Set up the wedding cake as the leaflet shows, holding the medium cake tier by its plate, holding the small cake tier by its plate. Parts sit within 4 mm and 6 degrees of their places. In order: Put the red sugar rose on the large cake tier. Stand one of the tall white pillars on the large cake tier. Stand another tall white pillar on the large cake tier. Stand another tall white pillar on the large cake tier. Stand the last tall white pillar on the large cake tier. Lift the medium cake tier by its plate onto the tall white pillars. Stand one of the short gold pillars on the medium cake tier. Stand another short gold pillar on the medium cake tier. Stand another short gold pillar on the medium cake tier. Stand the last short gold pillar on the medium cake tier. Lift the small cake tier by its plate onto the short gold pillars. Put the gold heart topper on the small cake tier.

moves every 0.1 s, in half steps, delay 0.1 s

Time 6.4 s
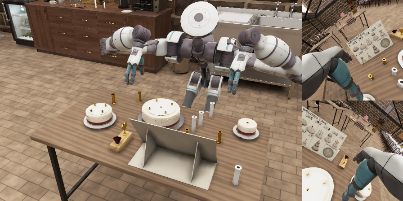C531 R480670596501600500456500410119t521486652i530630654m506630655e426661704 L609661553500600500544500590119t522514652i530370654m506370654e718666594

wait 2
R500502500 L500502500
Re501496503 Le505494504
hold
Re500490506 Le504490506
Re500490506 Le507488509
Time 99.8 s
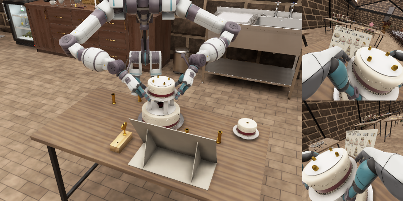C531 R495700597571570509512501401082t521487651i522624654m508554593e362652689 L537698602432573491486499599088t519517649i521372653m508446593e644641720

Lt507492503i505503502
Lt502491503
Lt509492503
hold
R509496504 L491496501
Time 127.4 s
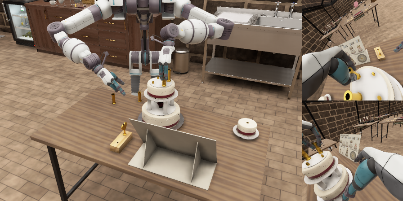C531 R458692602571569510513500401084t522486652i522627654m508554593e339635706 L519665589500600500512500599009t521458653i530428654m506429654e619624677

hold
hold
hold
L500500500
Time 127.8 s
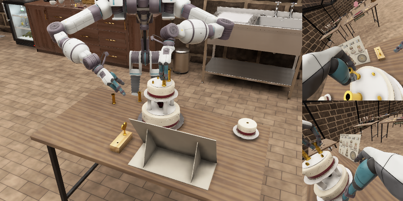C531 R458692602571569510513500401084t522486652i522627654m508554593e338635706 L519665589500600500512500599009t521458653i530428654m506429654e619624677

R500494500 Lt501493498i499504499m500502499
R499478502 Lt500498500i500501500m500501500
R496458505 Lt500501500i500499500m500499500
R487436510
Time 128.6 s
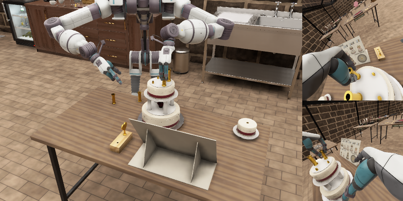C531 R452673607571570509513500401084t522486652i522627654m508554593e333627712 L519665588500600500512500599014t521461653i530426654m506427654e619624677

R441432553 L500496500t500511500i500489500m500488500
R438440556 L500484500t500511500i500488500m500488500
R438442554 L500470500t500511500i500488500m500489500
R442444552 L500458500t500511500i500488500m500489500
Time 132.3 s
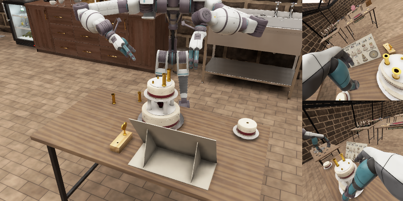C531 R475650633572569503504500400084t522486652i522627654m508554593e374610756 L561644586500600500521500598062t521483653i530402654m505400654e666616663

B498542490
B497541491
B497541491
B498541491
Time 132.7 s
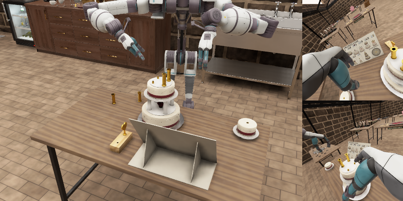C531 R487650634572569501502500400084t522486652i522627654m508554593e391610760 L572644584500600500524500597062t521483653i530402654m505400654e680616658

B498540491
B498538491
B497537492
B497536492
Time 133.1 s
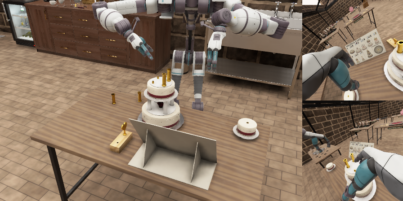C531 R501649634572569500499500400084t522486652i522627654m508554593e407610762 L584644582500600500526500597062t521483653i530402654m505400654e694616653

B498535492
B498533492
B498531493
B498529494
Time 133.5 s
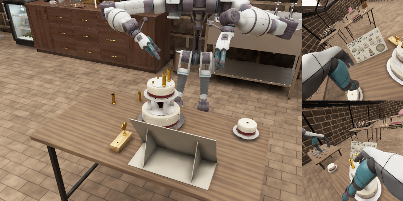C531 R513649635572569498496500400084t522486652i522627654m508554593e421610765 L595644581500600500529500596062t521483653i530402654m505400654e706616649

B499527494
B499524495
B498521495
B498519496
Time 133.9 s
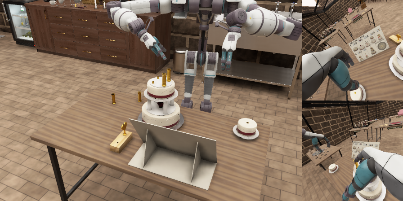C531 R522649634572569497495500400084t522486652i522627654m508554593e433610766 L603644579500600500530500595062t521483653i530402654m505400654e715616645

B499517496
B499514497
B499511497
B500509498
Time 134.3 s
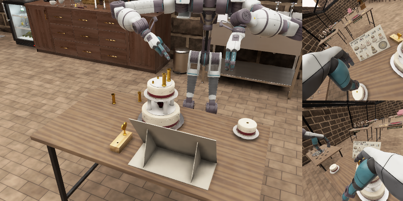C531 R527649634572569496494500400084t522486652i522627654m508554593e440610767 L607644578500600500531500595062t521483653i530402654m505400654e721616643

B500506499
hold
hold
hold
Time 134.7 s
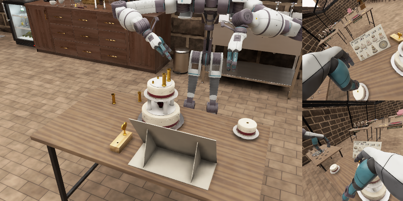C531 R529650634572569496494500400084t522486652i522627654m508554593e442610767 L609644578500600500531500595062t521483653i530402654m505400654e723616642

hold
Ri501502500m500500508
Ri504502500m499510533
Ri507502500m497542555
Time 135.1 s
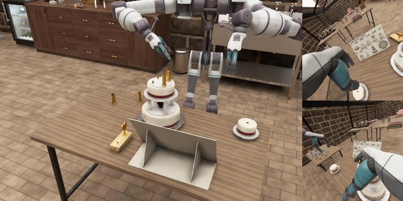C531 R528650634572569496494500400084t522486652i523628653m508554598e442610767 L608644578500600500531500595062t521483653i530402654m505400654e723616642

Ri507501500m498571551
Rm499565528
Rm500535508
Rm500515500
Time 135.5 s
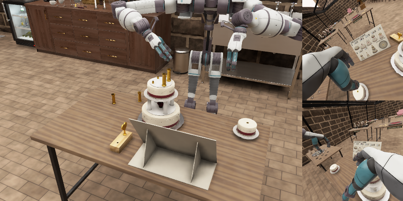C531 R528650634572569496494500400119t522486652i530629653m506622655e442610767 L609644578500600500531500595062t521483653i530402654m505400654e723616642

hold
R497504501501502503500t500502500i500493501m500498499 L500494500498500499500
R488520508501504507500t500505501i500490501m500492499 L500478500496504494500
R473538517504508512500t500508501i500488501m500489500 L496472498491508490500
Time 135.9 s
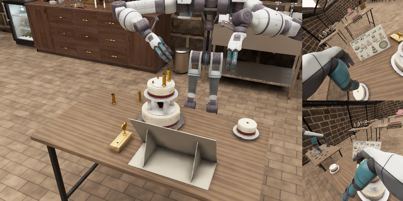C531 R528650634571570495493501400118t522488652i530625654m506627655e442610767 L609643578501600499531501595062t521483653i530402654m505400654e723616642

R459558526508514518500t500510501i500489500m500490500 L492500492485510483500
R448572532509518525500t499511500i500489500m500489500 L488542488481512477500
R444584535510520528500t499511500i500489500m500489500 L487580484480514474500
R443584533509520530500t500511500i500489500m500489500 L489598485478516474500e486528496
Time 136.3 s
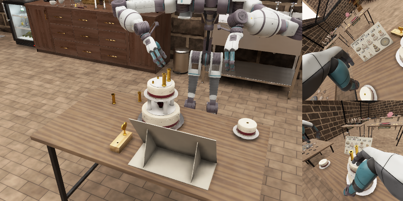C531 R519663640560580492482504402092t522500653i530611654m506614654e442608773 L607646576513598488539506592062t521483653i530402654m505400654e720615641

R443586533511520531500t500511500i500489500m500489500 L493608486478516474500e487532499
R444586535511520531500t500512500i500489500m500489500 L492606488478516476500e485536500
R444586535511520531500t500511500i500489500m500488500 L489606489478516476500e482540501
R443588537511520531500t500510500i500495500m500489500 L489610489478516474500e480542500
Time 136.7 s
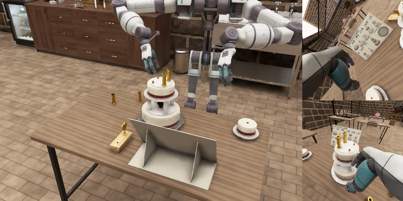C531 R506682647541591492467506406065t521513653i530597655m506600655e442608778 L606667572528591471551511585062t521483653i530401654m505400654e716621640

R442588534511522531500t500510500i500495500m500495500 L490610487477518473500e478544500
R441590532511522531500t500499500i500499500m500499500 L492612488478518474500e476546501
R443590533511520531500t501507499i500492499m500497499 L492610488478516476500e473546502
R444588531511520531500t500499500i500499500m500499500 L492608488478516476500e471546503
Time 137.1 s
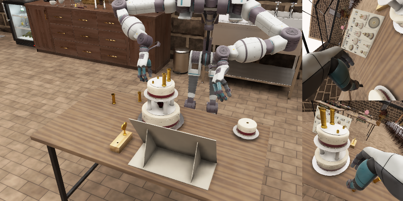C531 R493700654520598494452505412051t521521653i530592655m506593655e442610779 L605690568540579454563513577062t521483653i530401654m505400654e711630640

R450588531510520528500 L493612491478516476500e468550504
R459580526509516525500t500509499i500496500m500497500 L496612490477516473500e465550505
R469564517t500502500i500502500m499500500 L495612491477518473500e463552506
R484546508m500501500 L496608494480516476500e464552509
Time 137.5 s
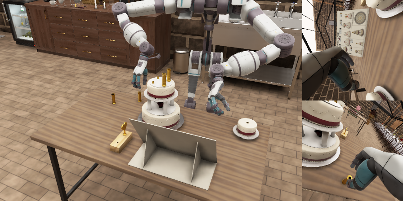C531 R483716660503600499442501419047t521523653i530589654m506591654e443616776 L604709566547564439572512569062t521483653i530401654m505400654e705640641

R494526504501502503500m500502500 L497604497485512483500e468550510
Ri500501500 L499590497490506492500e469544511
R500500500 L501570498497504497500
L500546500
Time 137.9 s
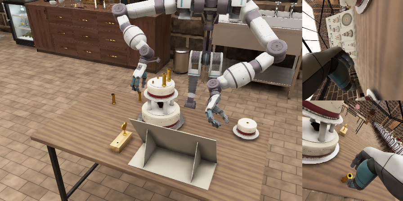C531 R481722661500600500440500420046t521525653i530591654m506592654e443618774 L603731564549550429579510561062t521483653i530401654m505400654e697650642

L500522500
hold
L500500500
hold
hold
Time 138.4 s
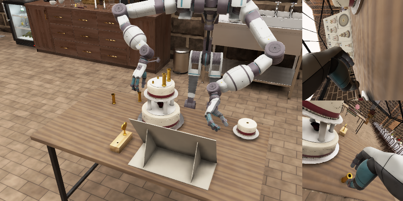C531 R481722661500600500440500420046t521525653i530591654m506592654e443618774 L603736564548550428579510560062t521483653i530401654m505400654e696653644

R500516500t500501500
R500534500t500504500i500497500m500496500
R500548500t500505500i500496500m500495500
R500550500i500496500
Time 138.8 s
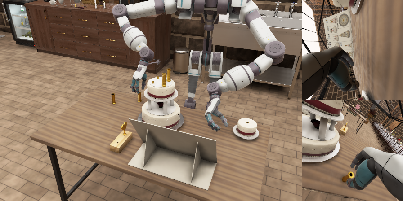C531 R481726661500600500440500420043t522527653i530590654m506590654e443620773 L603736564548550428579510560062t521483653i530401654m505400654e696653644

R500544500t500504500i500496500m500495500
R500532500t500503500i500496500m500495500
R500518500t500503500i500496500m500495500
Rt500503500i500496500m500495500
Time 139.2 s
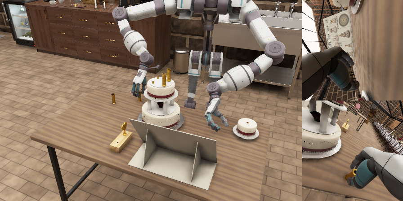C531 R481734661500600500440500420032t522531653i530585654m506584654e444624771 L603736564548550428579510560062t521483653i530401654m505400654e696653644

Rt500504500i500496500m500495500
Ri500496500m500495500
Rt500504500i500496500m500495500
Rt500504500i500496500m500495500
